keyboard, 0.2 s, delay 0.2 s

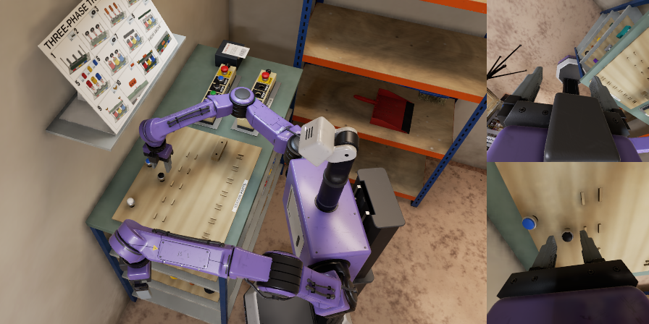R -273 1311 934, 1 100 0, 94 -1 -33, 46. L -225 1077 417, 0 100 0, -11 0 99, 94. Base. Camera 1397, 2 81 59, 100 -3 0

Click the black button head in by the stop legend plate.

-
